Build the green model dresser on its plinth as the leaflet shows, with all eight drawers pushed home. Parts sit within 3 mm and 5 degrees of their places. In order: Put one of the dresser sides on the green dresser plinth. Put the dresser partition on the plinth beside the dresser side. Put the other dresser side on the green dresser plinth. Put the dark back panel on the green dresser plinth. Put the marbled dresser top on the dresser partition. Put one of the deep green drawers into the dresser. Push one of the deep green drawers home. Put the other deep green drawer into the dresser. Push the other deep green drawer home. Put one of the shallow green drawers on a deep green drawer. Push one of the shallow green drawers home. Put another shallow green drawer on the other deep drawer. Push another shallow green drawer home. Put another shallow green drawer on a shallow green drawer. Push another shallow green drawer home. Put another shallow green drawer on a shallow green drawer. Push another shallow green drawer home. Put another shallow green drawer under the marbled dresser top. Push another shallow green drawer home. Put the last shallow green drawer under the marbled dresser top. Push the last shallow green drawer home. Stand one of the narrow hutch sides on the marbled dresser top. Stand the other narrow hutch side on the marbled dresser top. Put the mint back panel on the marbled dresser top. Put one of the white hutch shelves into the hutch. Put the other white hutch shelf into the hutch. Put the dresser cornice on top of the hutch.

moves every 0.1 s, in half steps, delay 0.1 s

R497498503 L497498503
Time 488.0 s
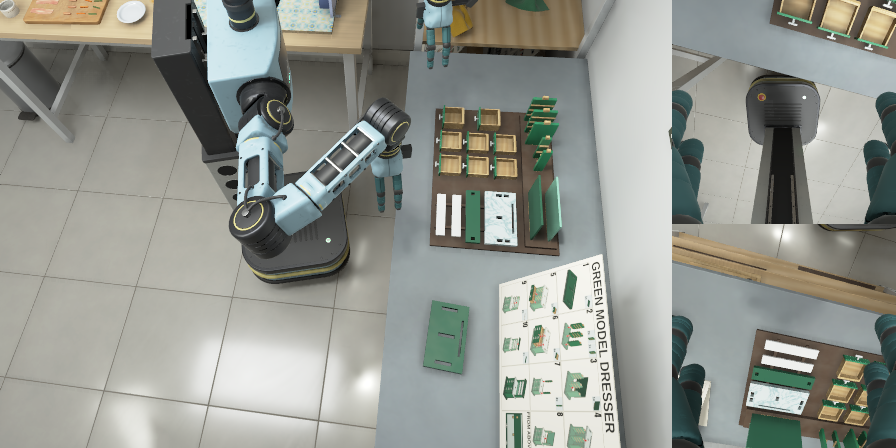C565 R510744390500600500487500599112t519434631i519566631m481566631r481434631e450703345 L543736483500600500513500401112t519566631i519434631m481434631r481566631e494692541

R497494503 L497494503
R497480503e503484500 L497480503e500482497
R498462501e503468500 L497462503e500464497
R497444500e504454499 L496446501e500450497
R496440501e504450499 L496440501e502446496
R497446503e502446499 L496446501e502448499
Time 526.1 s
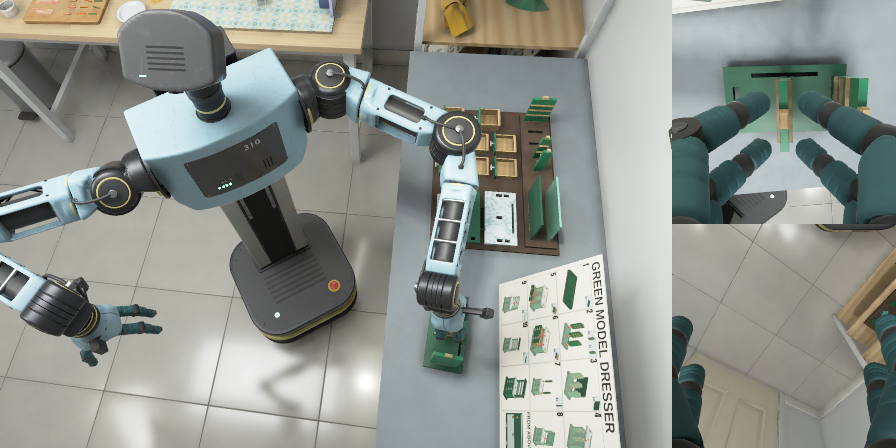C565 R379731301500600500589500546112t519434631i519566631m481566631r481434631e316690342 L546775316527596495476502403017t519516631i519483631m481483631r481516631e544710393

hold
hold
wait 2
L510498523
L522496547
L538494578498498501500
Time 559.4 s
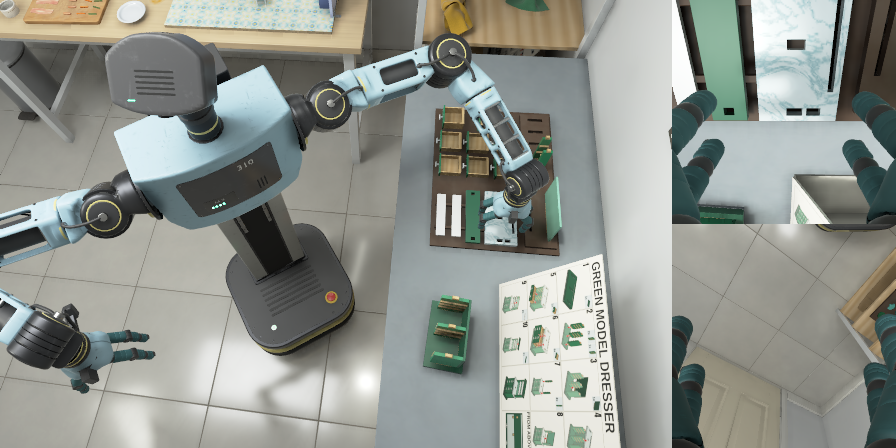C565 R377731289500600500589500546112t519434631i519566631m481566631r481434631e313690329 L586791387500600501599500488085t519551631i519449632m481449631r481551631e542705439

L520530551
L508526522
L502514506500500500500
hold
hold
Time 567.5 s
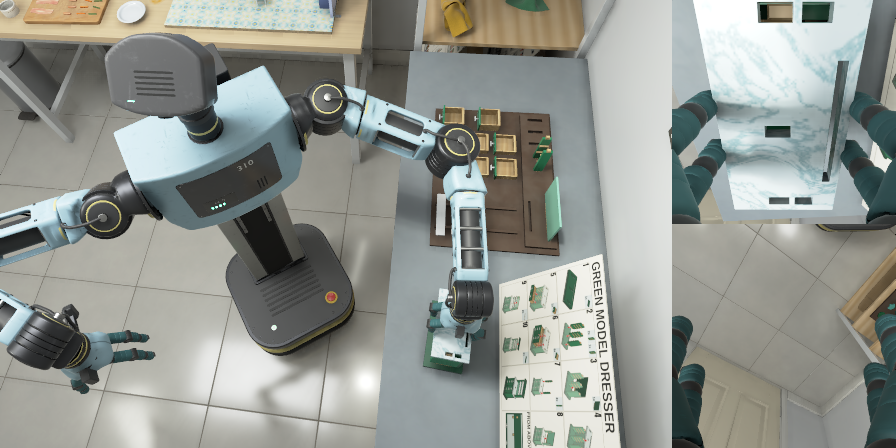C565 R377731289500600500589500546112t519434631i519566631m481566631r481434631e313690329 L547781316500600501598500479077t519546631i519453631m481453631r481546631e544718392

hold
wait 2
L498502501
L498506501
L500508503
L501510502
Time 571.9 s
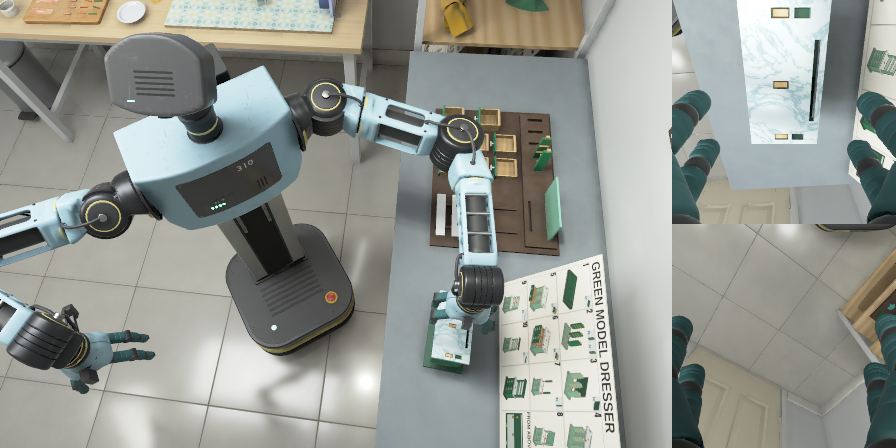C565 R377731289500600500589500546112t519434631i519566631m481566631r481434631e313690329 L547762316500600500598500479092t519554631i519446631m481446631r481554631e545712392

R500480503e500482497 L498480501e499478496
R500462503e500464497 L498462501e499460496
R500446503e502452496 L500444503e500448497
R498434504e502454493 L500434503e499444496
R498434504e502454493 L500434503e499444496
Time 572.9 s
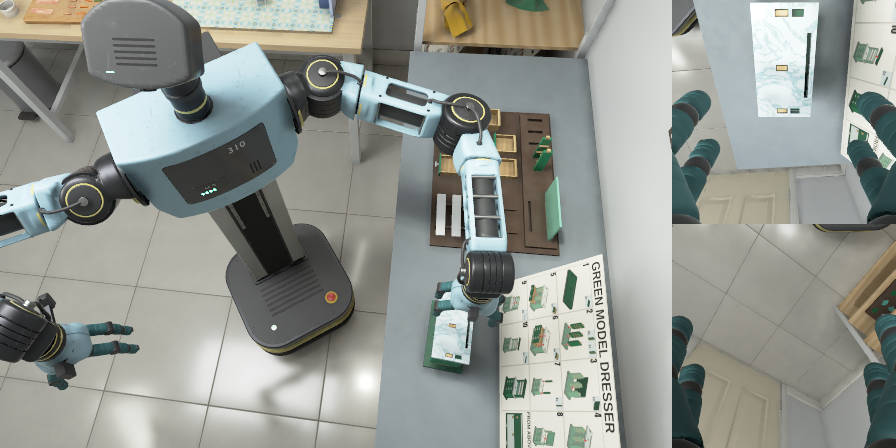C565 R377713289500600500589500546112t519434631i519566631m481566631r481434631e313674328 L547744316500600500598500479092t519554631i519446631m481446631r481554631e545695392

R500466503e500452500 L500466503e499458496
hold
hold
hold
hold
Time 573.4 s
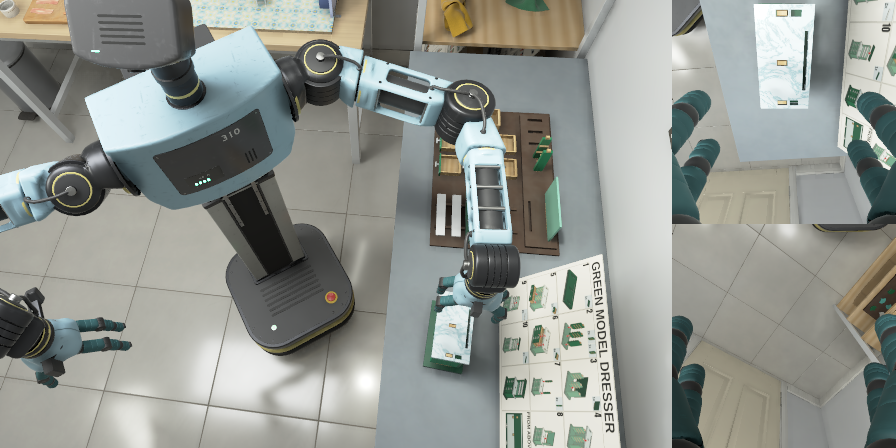C565 R377706289500600500589500546112t519434631i519566631m481566631r481434631e313665329 L547737316500600500598500479092t519554631i519446631m481446631r481554631e545687392

Lt500505500i500498500m500506500r500495500
Li500496500m500508501r500493501
Lt500512497i500490497r500493501
Lt500517494i500490497m500506500r500494500
Lt500516494i500490497
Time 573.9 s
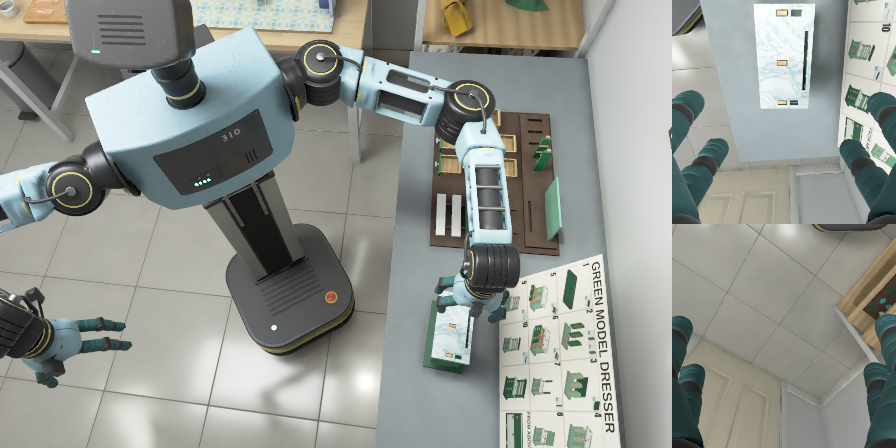C565 R377706289500600500589500546112t519434631i519566631m481566631r481434631e313665329 L547737316500600500598500479107t519563629i519440630m481453632r481548632e545687392

Lt500512495i500490497m500504500r500497500
Lt500509496i500491496m500502500r500497500
Lt500508497i500491496
Lt500507496i500492496
Lt500507496
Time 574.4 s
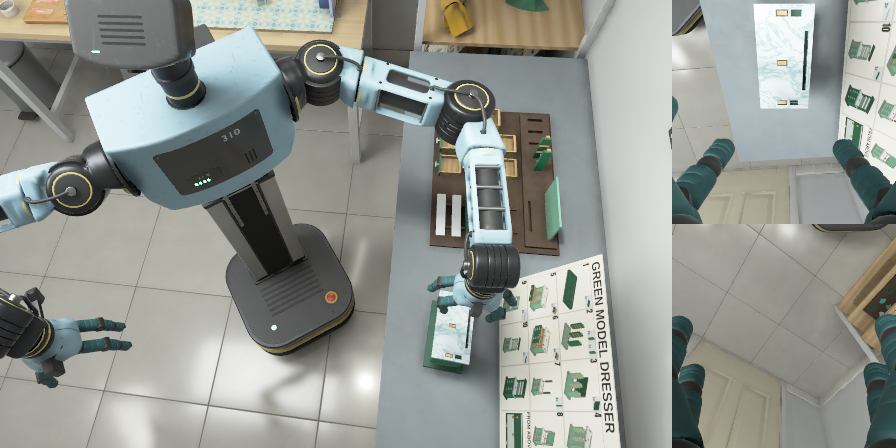C565 R377706289500600500589500546112t519434631i519566631m481566631r481434631e313665329 L547737316500600500598500479112t519582622i519426625m481457631r481543632e545687392

Lt500507495i500496498
Lt500506496i500497499
Lt500504497i500497499
Li500497499
L500502503500502500500i500497498
L495516504497510503500i500496498
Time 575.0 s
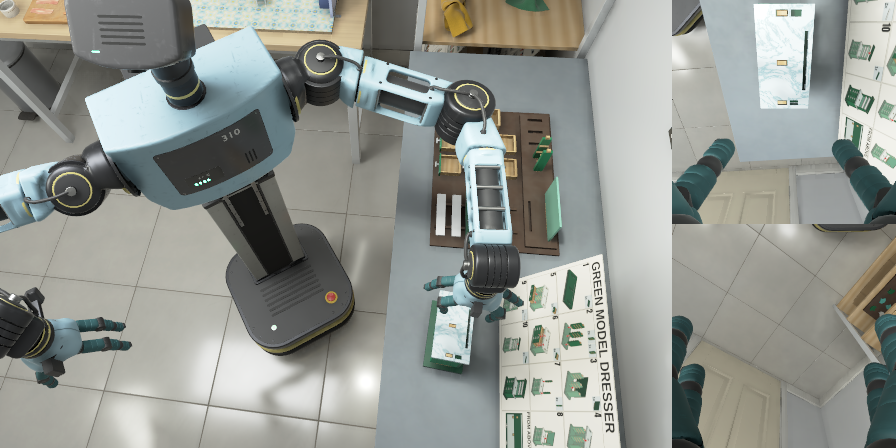C565 R377706289500600500589500546112t519434631i519566631m481566631r481434631e313665329 L547737316500600500598500479112t519592616i519420622m481457631r481543632e545687392

L489542509492522509500
L482574516483536517500e507520542
L471604528473550523500i500497499e509522563
L461628541461560525500i500497498e508528583
L452638560453566525500i500496498e505526601
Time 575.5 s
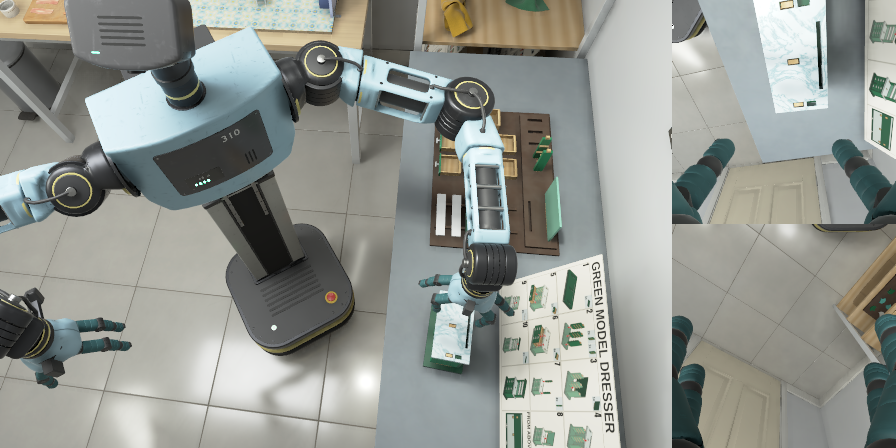C565 R377706289500600500589500546112t519434631i519566631m481566631r481434631e313665329 L544748317491599493592505461112t519592615i519415620m481457631r481543632e546690398

R498498504 L444638580442564521500i500495497e500522613
L443628596435558514500i500495496e495506623
L451612611432548501500i500497497e489490625
L465590625433538486500i500497497e485470618
L483570633441526471500
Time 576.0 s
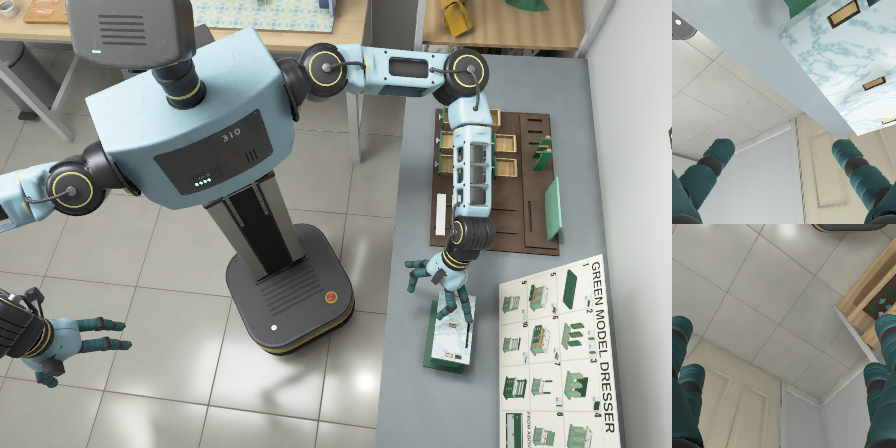C565 R377706289500600500589500546112t519434631i519566631m481566631r481434631e313665329 L533776332470588464565492425112t519592615i519408616m481457631r481543632e546693421

L502550638452516460500i500500499
L517534636464508452500i500501501
L526518625478502450500i500501501
L527508608488500455500
L525502584494500463500
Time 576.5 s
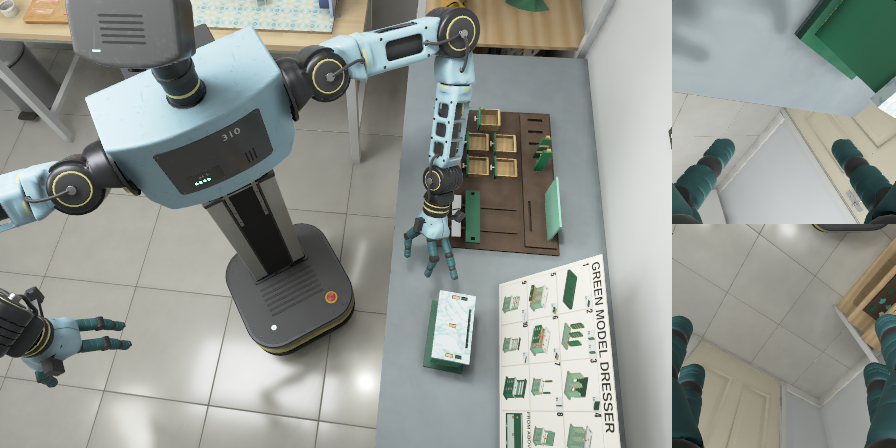C565 R377706289500600500589500546112t519434631i519566631m481566631r481434631e313665329 L534786359487578439546451426112t519592615i519408615m481457631r481543632e542683440

L516500555499500474500
hold
hold
L500500503
hold
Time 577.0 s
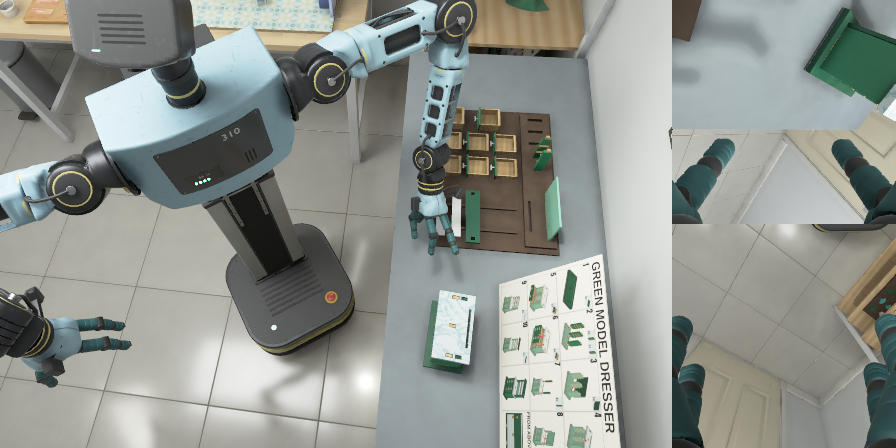C565 R377706289500600500589500546112t519434631i519566631m481566631r481434631e313665329 L538787371501578438536442427112t519592615i519408615m481457631r481543632e540678444

hold
hold
L501498507500500497500
L509498529502498487500
L522494568505498469500
L539488619514498446500
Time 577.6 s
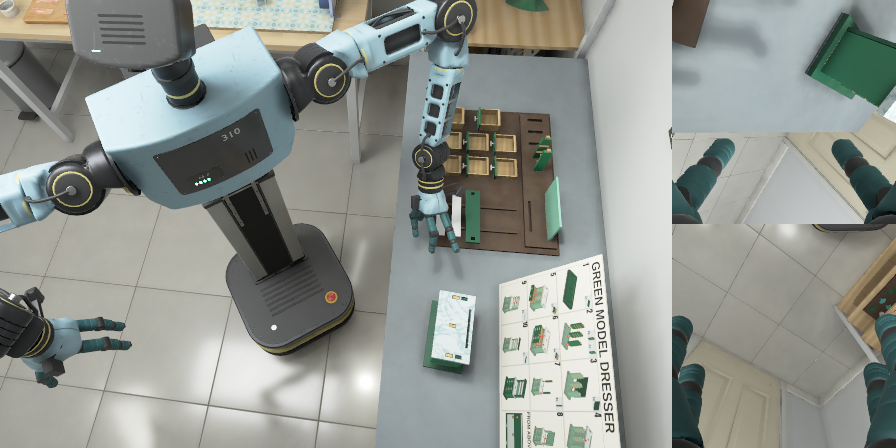C565 R377706289500600500589500546112t519434631i519566631m481566631r481434631e313665329 L539786373504578438535441427112t519592615i519408615m481457631r481543632e540677444

L557472673528500423500
L570448717549502407500
L574420742571504399500
L567394740587508402500
L552384714591508416500e485420476
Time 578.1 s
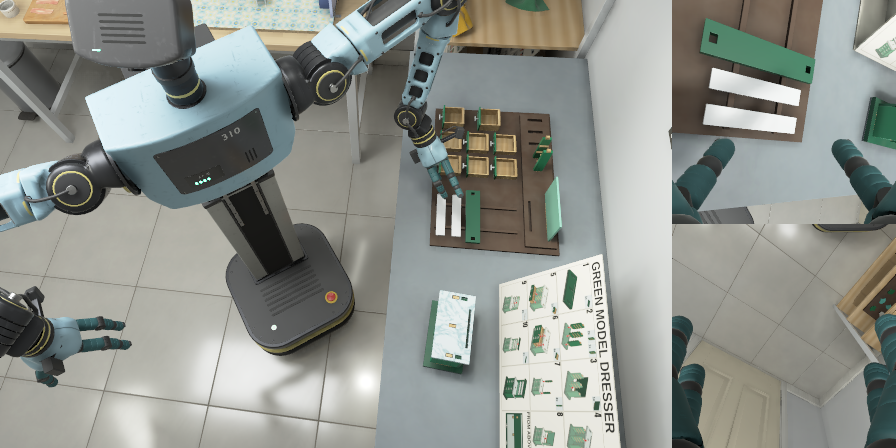C565 R377706289500600500589500546112t519434631i519566631m481566631r481434631e313665329 L553777413550577461500455411112t519592615i519408615m481457631r481543632e536662447

L535394663580506436500
L520426599554504459500
L509462547
hold
L502498506503498497500
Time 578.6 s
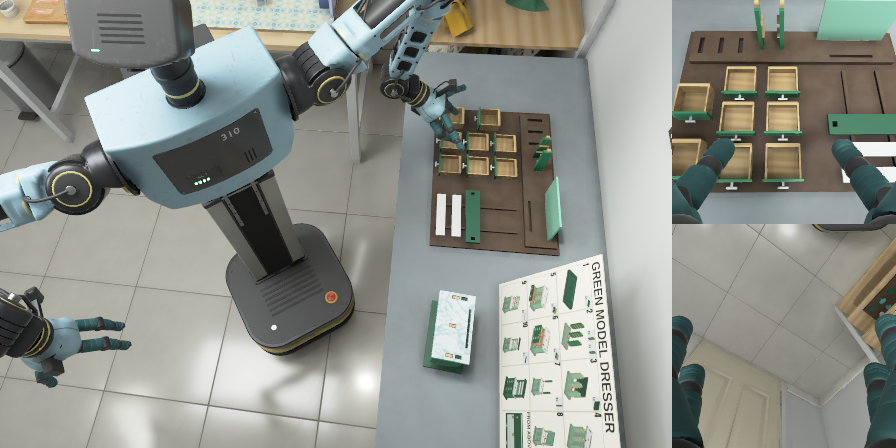C565 R377706289500600500589500546112t519434631i519566631m481566631r481434631e313665329 L559760440576565490487500401112t519592615i519408615m481457631r481543632e534650443

hold
hold
L500502521
L504506547
L508524577
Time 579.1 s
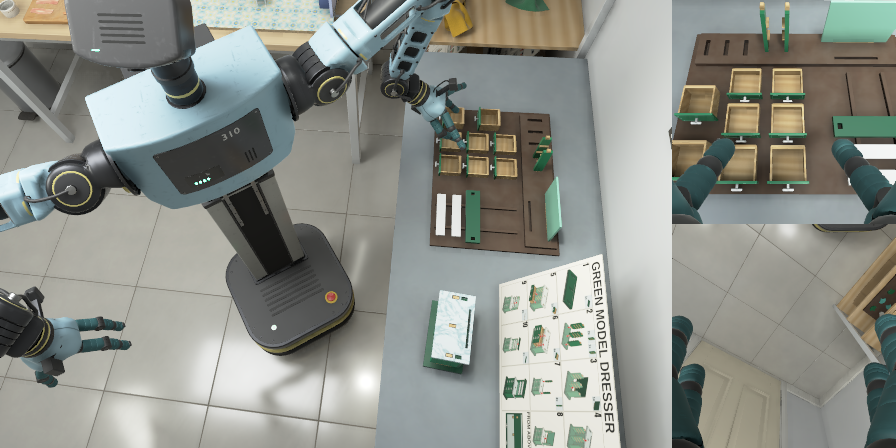C565 R377706289500600500589500546112t519434631i519566631m481566631r481434631e313665329 L559760442576564491488500401112t519592615i519408615m481457631r481543632e534650443

L510546594
L510574594
L509594587
L507604579
L507604579
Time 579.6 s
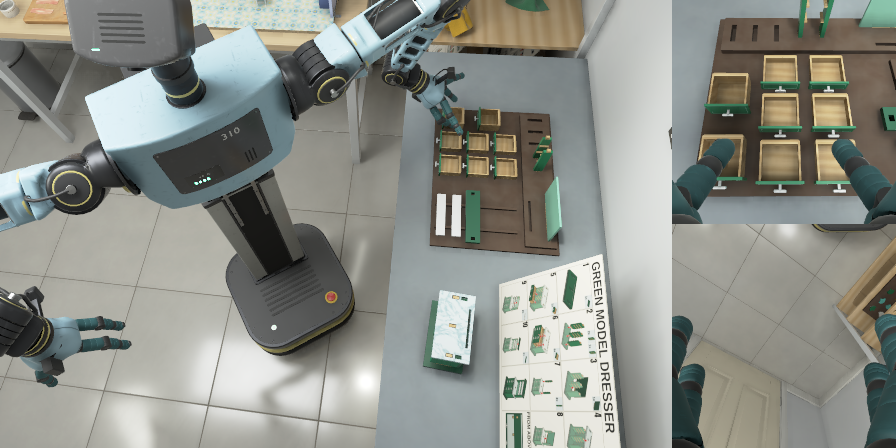C565 R377706289500600500589500546112t519434631i519566631m481566631r481434631e313665329 L562773460576564490487500401112t519592615i519408615m481457631r481543632e538663445

L508586588501498502500
L508566596
L505552580
L503546553
L500532524
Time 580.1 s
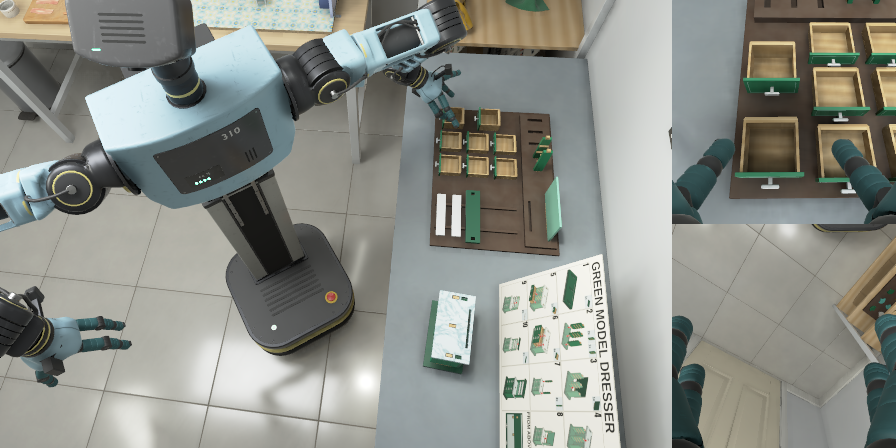C565 R377706289500600500589500546112t519434631i519566631m481566631r481434631e313665329 L564789478576565490487499401112t519592615i519408615m481457631r481543632e538687446

hold
hold
L500500500
L500500500
hold
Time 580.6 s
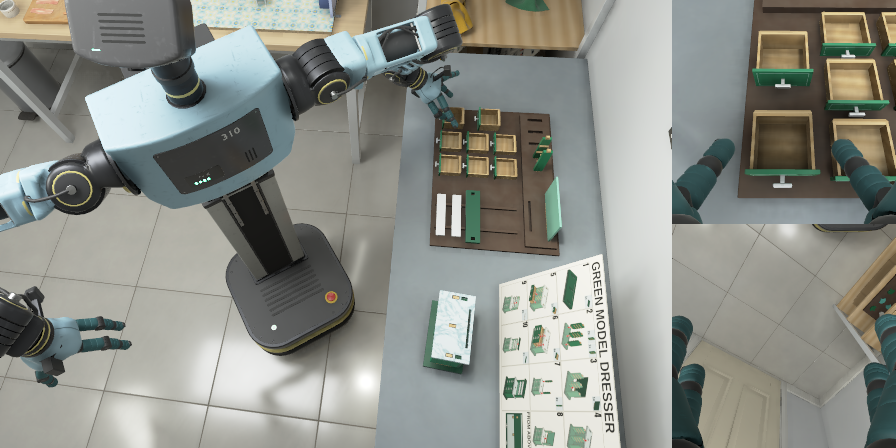C565 R377706289500600500589500546112t519434631i519566631m481566631r481434631e313665329 L564792480576565491488500401112t519592615i519408615m481457631r481543632e537692446

L500508500
L501524502
L501538502499500498500
L500544503
L498544501
L498540501
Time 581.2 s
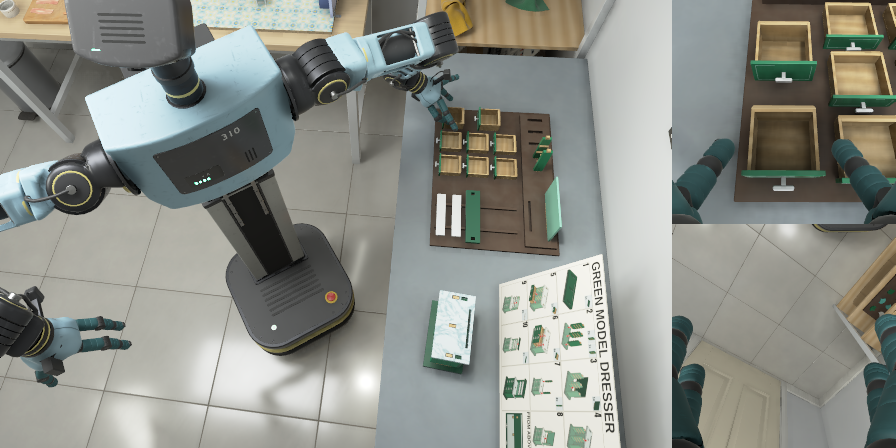C565 R377706289500600500589500546112t519434631i519566631m481566631r481434631e313665329 L564797480576564490488499401112t519592615i519408615m481457631r481543632e535698446

L498532501
hold
hold
hold
hold
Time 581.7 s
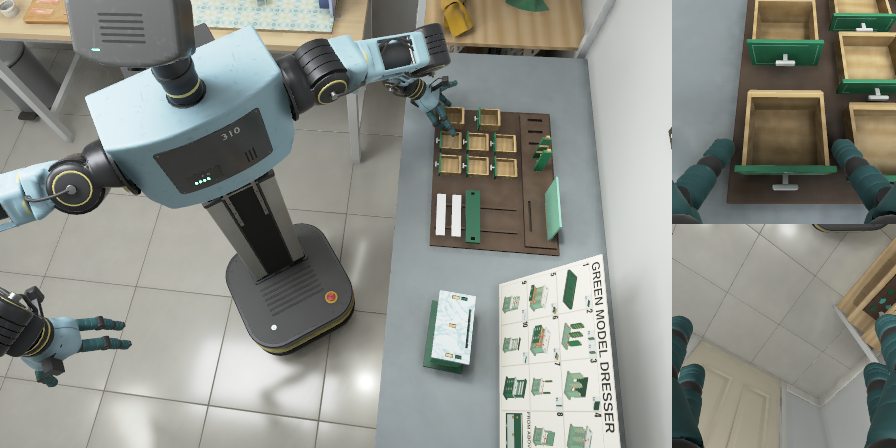C565 R377706289500600500589500546112t519434631i519566631m481566631r481434631e313665329 L564803480576564490488500401112t519592615i519408615m481457631r481543632e533704446

hold
hold
L500500497
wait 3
Lm500508500r500491500
Lm500517500r500483500
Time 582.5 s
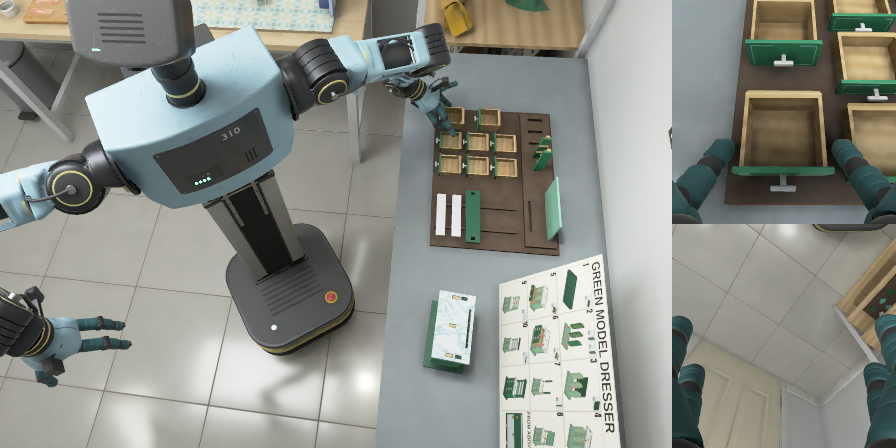C565 R377706289500600500589500546112t519434631i519566631m481566631r481434631e313665329 L564803480576564491488500401112t519592615i519408615m481457631r481543632e533703446

Lm500516500r500484500
Lm500515500r500485499
Lm500517499r500482498
Lm500517498
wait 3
L500480500
L500458500
L498426491
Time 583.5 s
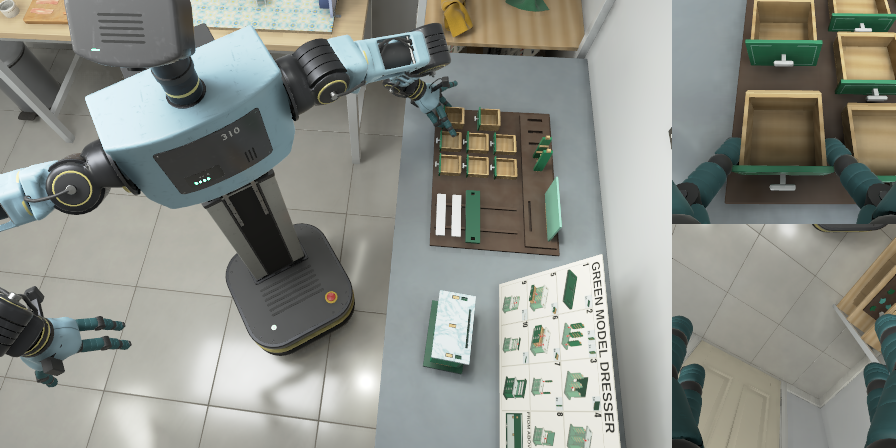C565 R377706289500600500589500546112t519434631i519566631m481566631r481434631e313665329 L564803480576564491488500401112t519592615i519408615m481464633r481535633e533703446

L493410477
L483426443
L474456406500502500500
L466484381
L464494370499504498500
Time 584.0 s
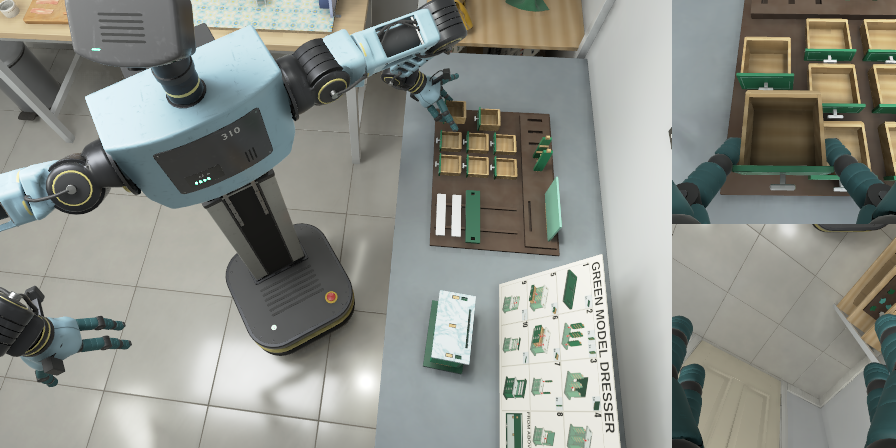C565 R377706289500600500589500546112t519434631i519566631m481566631r481434631e313665329 L562789472576564492489500401112t519592615i519408615m481464633r481534633e538686446

L465500367
L465500367
L465502367498504501500
L463500368
L463500368498506501500
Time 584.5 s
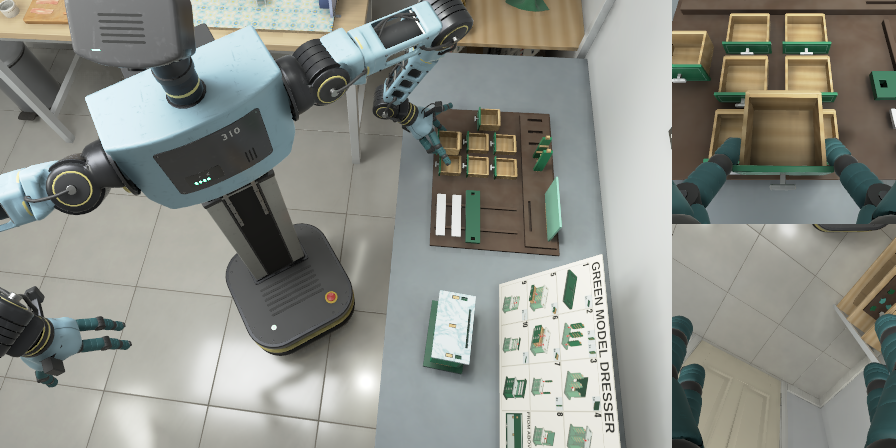C565 R377706289500600500589500546112t519434631i519566631m481566631r481434631e313665329 L555788445576564491488501401112t519592615i519408615m481464633r481534633e539682445

L463500368
L462500369
L462500369
L462500369500504500500
L464498370
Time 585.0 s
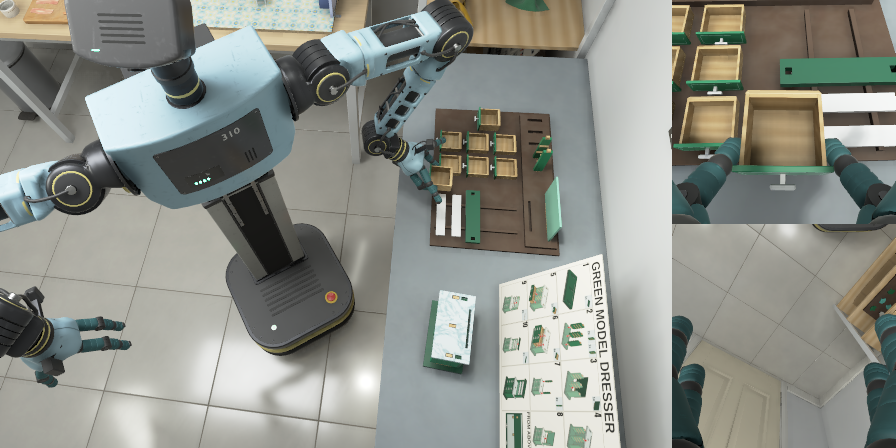C565 R377706289500600500589500546112t519434631i519566631m481566631r481434631e313665329 L547788417576564489485500401112t519592615i519408615m481464633r481534633e540688442

L464498370e503564455
L463498371
L463500371497504500500
L463500371
L463500371497504500500
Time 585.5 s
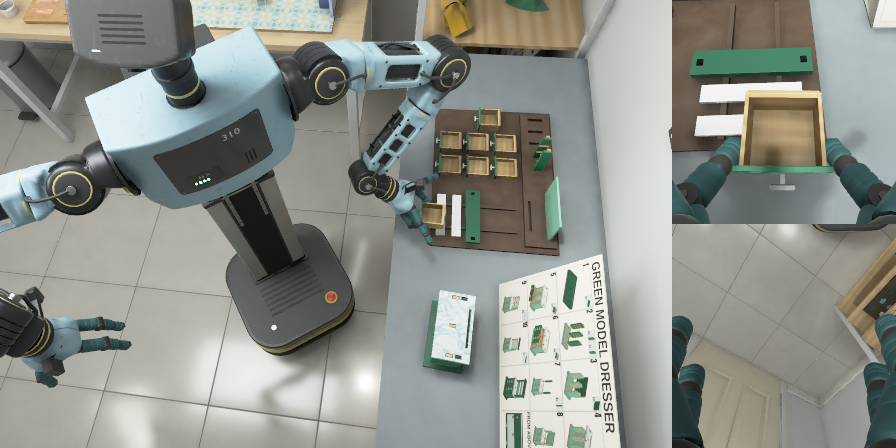C565 R377706289500600500589500546112t519434631i519566631m481566631r481434631e313665329 L539788389576564488484501401112t519592615i519408615m481464633r481534633e540702433

L463500371
L464500373500504500500
L464500373
L464504373
L461510372
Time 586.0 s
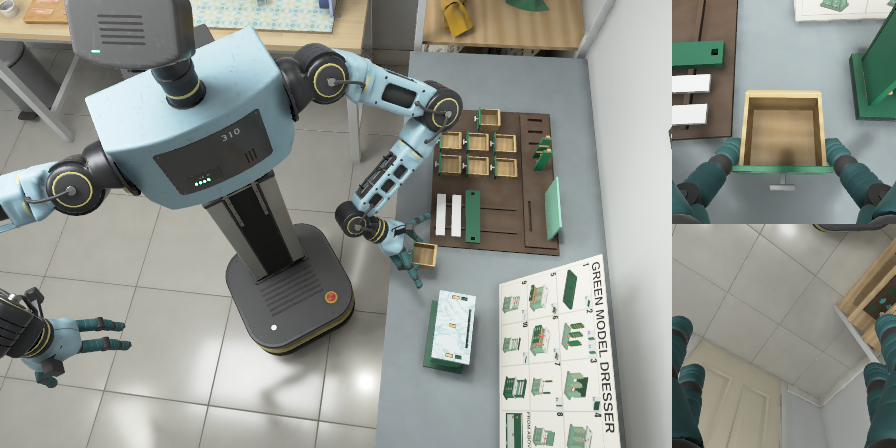C565 R377706289500600500589500546112t519434631i519566631m481566631r481434631e313665329 L532789361576564486482501402112t519592615i519408615m481464633r481534633e536716417

L464516373497504500500
L463522374
L464528375
L465532377
L469536381
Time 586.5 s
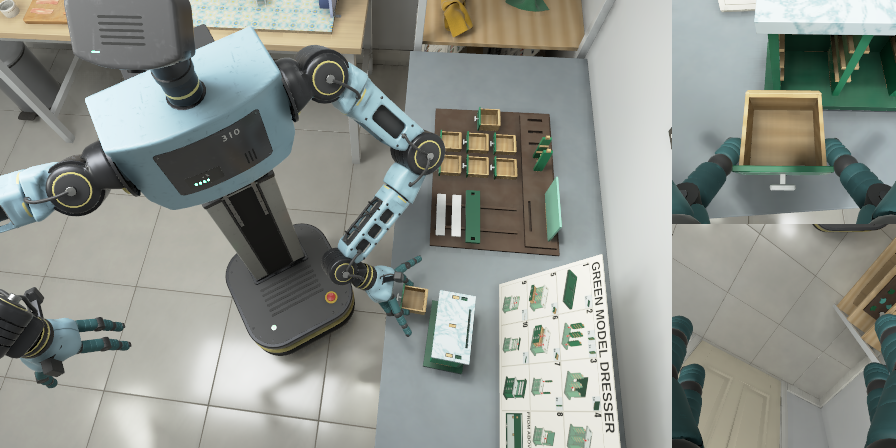C565 R377706289500600500589500546112t519434631i519566631m481566631r481434631e313665329 L524792333576564485480501402112t519592615i519408615m481464633r481534633e526726396

L480534391498504501500
L503530421
L523524456
L527514485
hold
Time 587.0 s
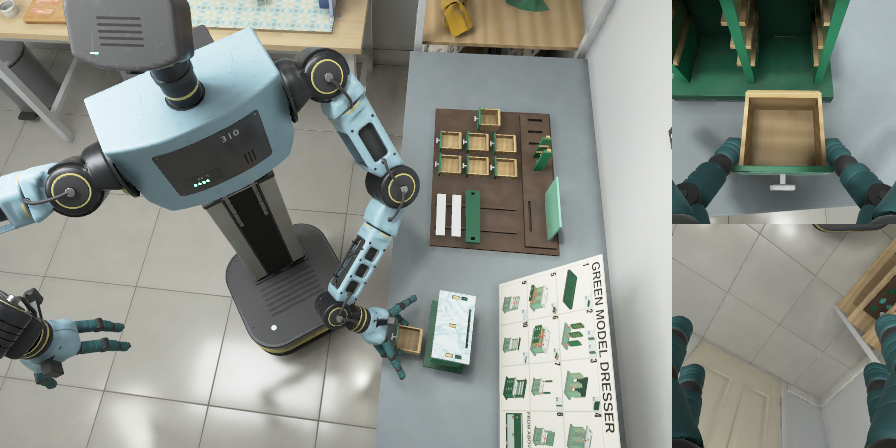C565 R376706288500600500589500546112t519434631i519566631m481566631r481434631e313665329 L521799312576564485480501402112t519592615i519408615m481464633r481534633e513729380

L508502503
hold
hold
hold
hold
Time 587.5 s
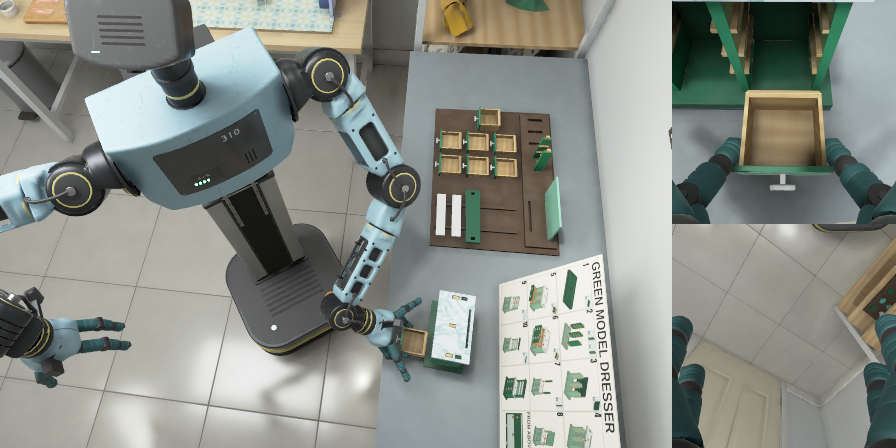C565 R377706289500600500589500546112t519434631i519566631m481566631r481434631e313665329 L523800312575564484479500402112t519592615i519408615m481464633r481534633e514729380

hold
L501500504
L501500504
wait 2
L505502503
L508504503
L515506503
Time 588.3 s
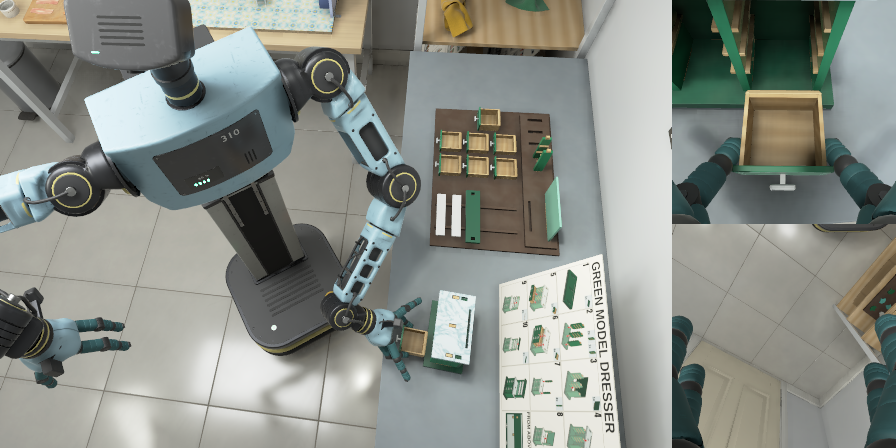C565 R377706289500600500589500546112t519434631i519566631m481566631r481434631e313665329 L523801312575564484479500402112t519592615i519408615m481464633r481534633e514729381

L518504500
L523500499
L523498496
L526498496
L527500495
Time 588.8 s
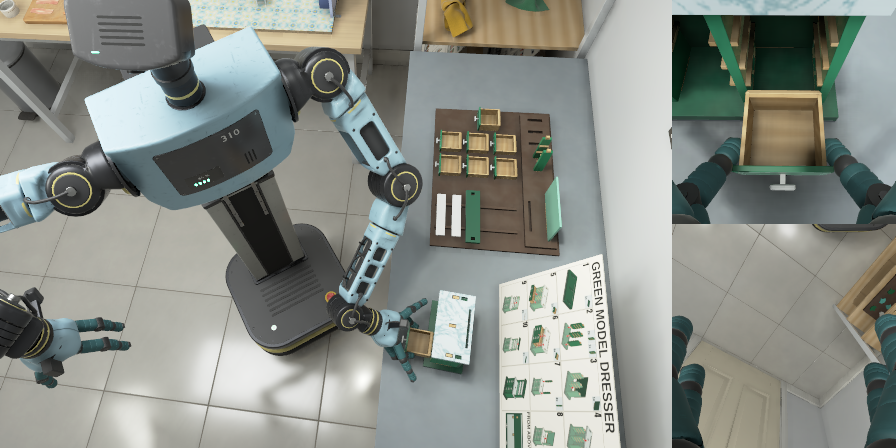C565 R377706289500600500589500546112t519434631i519566631m481566631r481434631e313665329 L527801311575564484479500402112t519592615i519408615m481464633r481534633e515728381

L531500497
L531498497
L523498499
hold
hold
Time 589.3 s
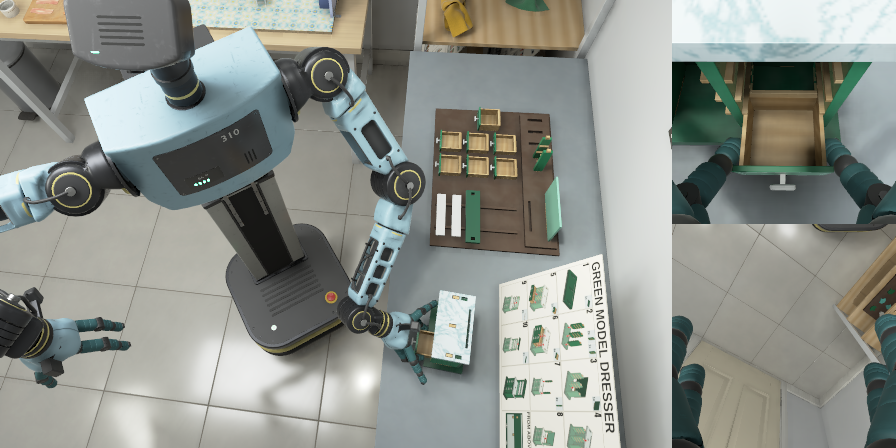C565 R377706289500600500589500546112t519434631i519566631m481566631r481434631e313665329 L533801310575564484479500402112t519592615i519408615m481464633r481534633e516727381

hold
Lm500494500r500508500
Lm500488500r500515500
Lm500484499r500520498
Lm500491499r500510499
Lm500500499r500499499
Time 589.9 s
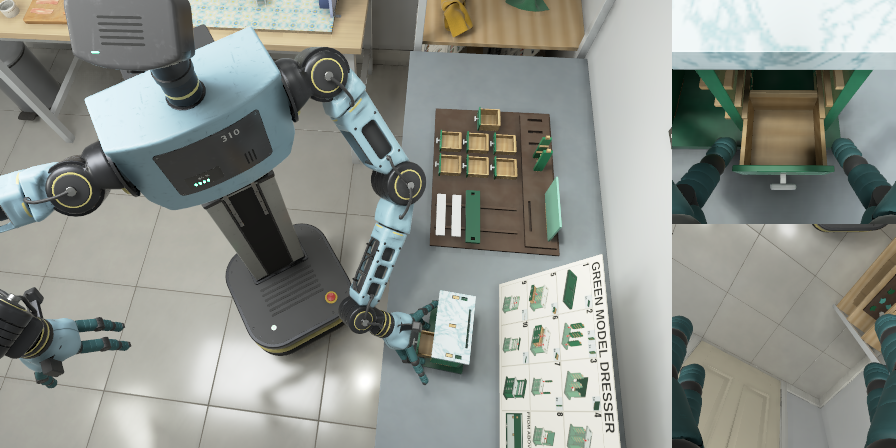C565 R377706289500600500589500546112t519434631i519566631m481566631r481434631e313665329 L534801310575564484479500402112t519592615i519408615m481455633r481546633e516727381

Lm500505500r500493500
Lm500505500
Lm500503500
Lm500502499r500498499
Lm500501499
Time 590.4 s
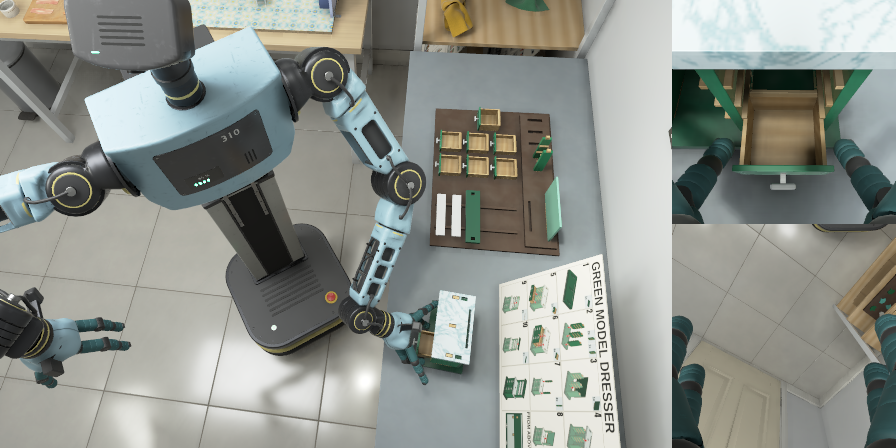C565 R377706289500600500589500546112t519434631i519566631m481566631r481434631e313665329 L533801310575564484479500402112t519592615i519408615m481457631r481543631e516727381

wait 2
L487500506498500494500
L471500509498500486500
L455502512496500477500
L452500512495500473500
L457500502494498471500
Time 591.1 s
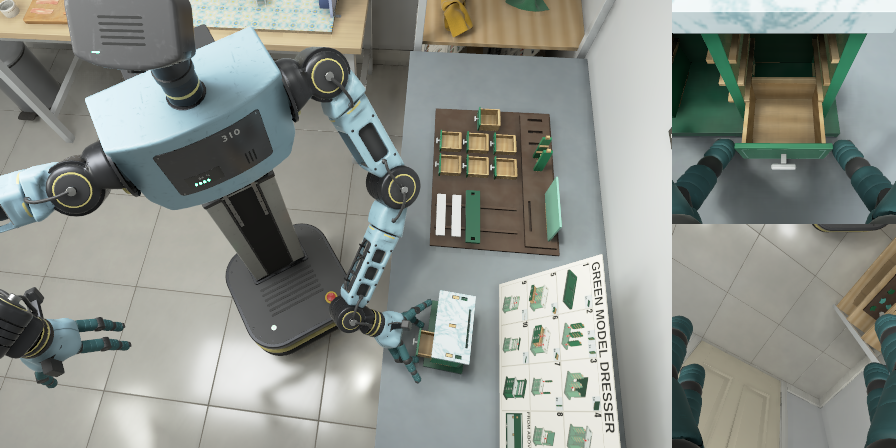C565 R377706289500600500589500546112t519434631i519566631m481566631r481434631e313665329 L529801311580557483479500402112t519592615i519408615m481457631r481543631e513729380

L467500492494500471500
L477502480493500474500
L486502475495500475500
L500502479496500480500
L511500485497500484500
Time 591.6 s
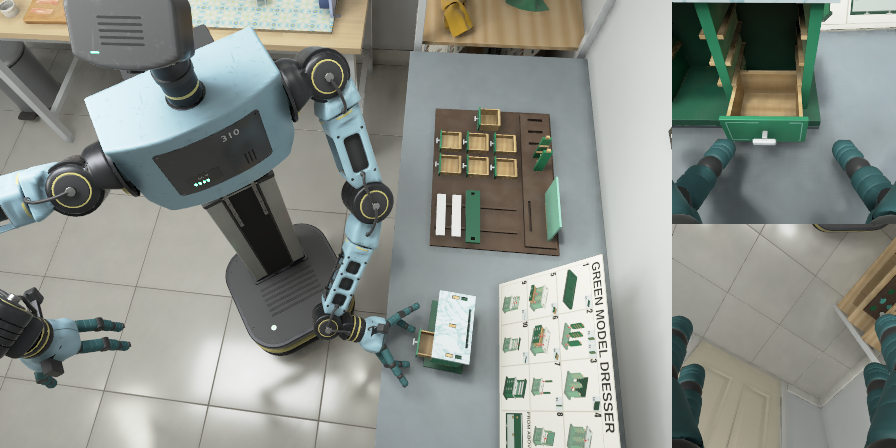C565 R377706289500600500589500546112t519434631i519566631m481566631r481434631e313665329 L523802308590539481479500402112t519592615i519408615m481457631r481543631e500732374

L523498493
L530498495
L536498496
L539500496
L533500495
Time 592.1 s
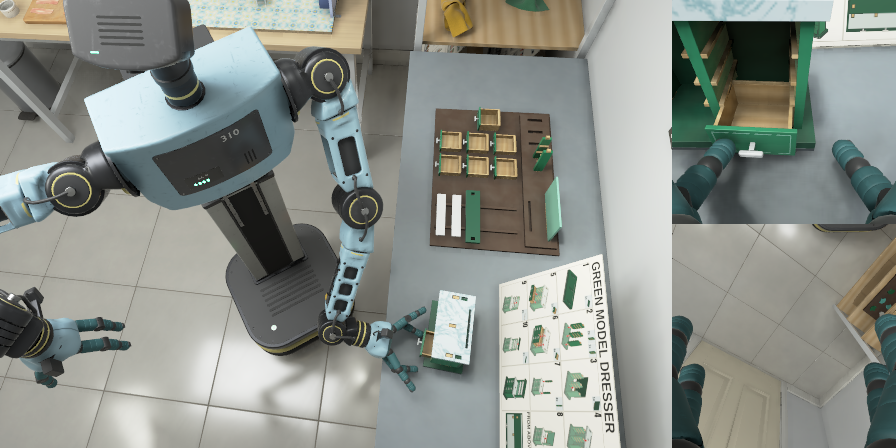C565 R377706289500600500589500546112t519434631i519566631m481566631r481434631e313665329 L528801306592534481479501402112t519592615i519408615m481457631r481543631e494731371

L526500496
L517498498
L511498501
hold
hold
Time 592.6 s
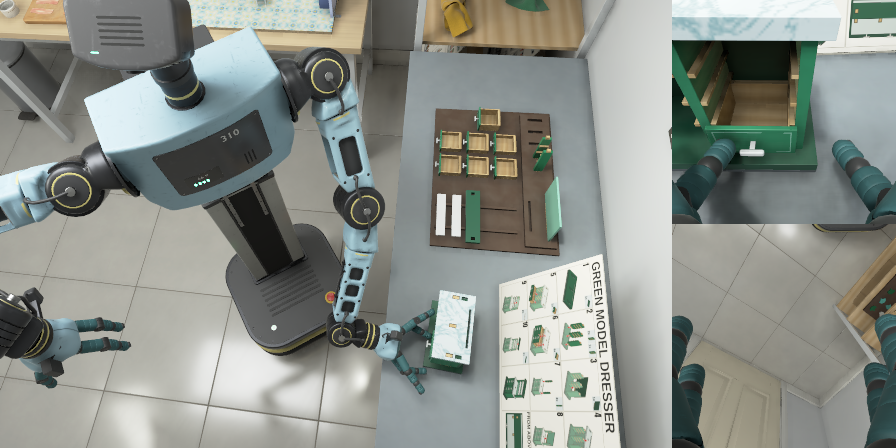C565 R377706289500600500589500546112t519434631i519566631m481566631r481434631e313665329 L533801305592534481479500402112t519592615i519408615m481457631r481543631e495731370

hold
L490496506500500506500m500499501
L476490512502500511500
L469476519504500523500
L471462525506500529500
L478458524505500527500m500501499
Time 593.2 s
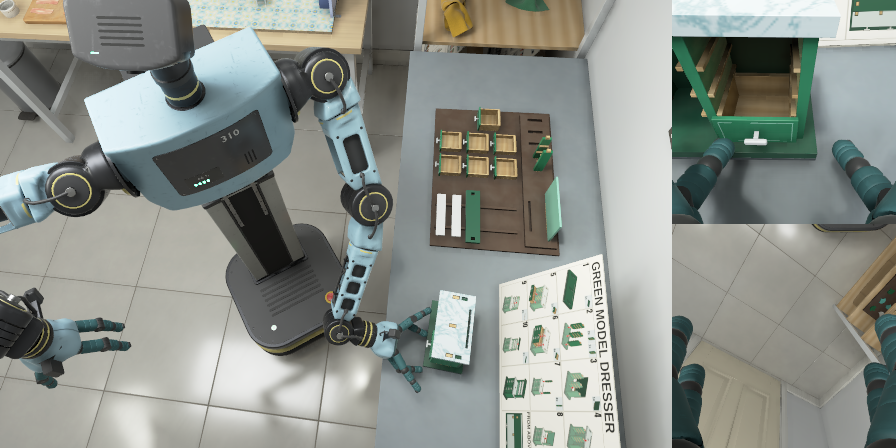C565 R377706289500600500589500546112t519434631i519566631m481566631r481434631e313665329 L530800306590540481480500402112t519592615i519408615m481456632r481543631e501730373

L486464520504500520500
L492478512502500511500
hold
hold
hold
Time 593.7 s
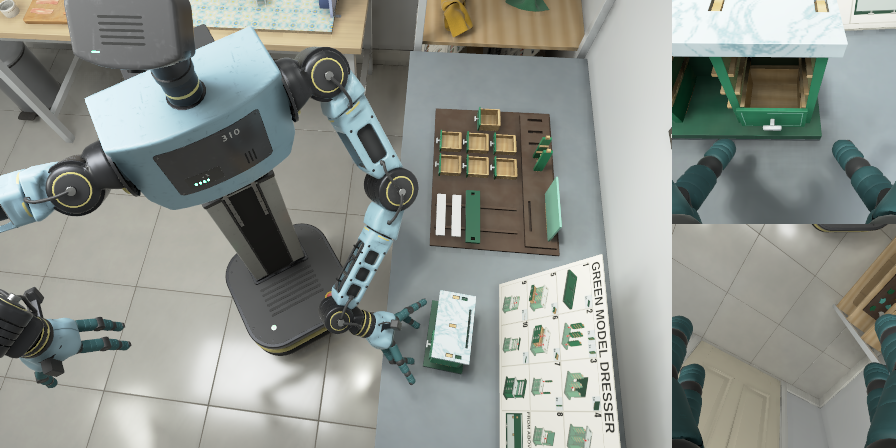C565 R377706289500600500589500546112t519434631i519566631m481566631r481434631e313665329 L526794309583553482479500402112t519592615i519408615m481458631r481543631e512728378

hold
hold
L506480516
L512460529
L520432551
L527418569
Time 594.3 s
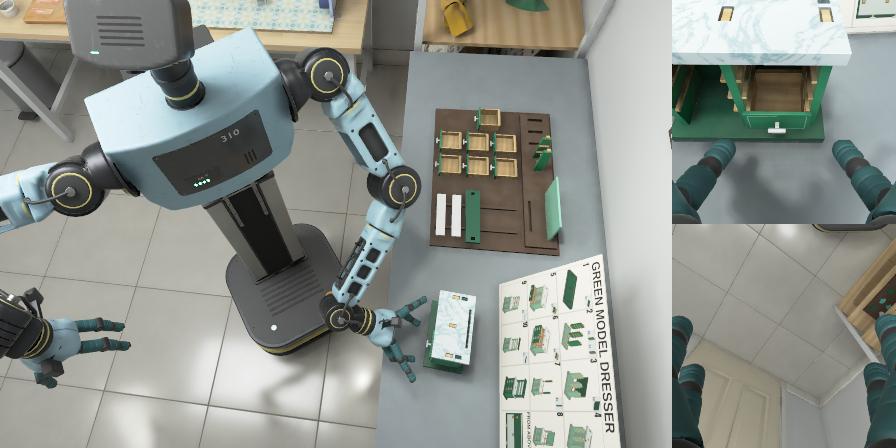C565 R377706289500600500589500546112t519434631i519566631m481566631r481434631e313665329 L527792311583553482479500402112t519592615i519408615m481458631r481543631e515728380

L536416588501498502500
L541426602
L544446612501496502500
L546464621501496502500
L547480626501496502500
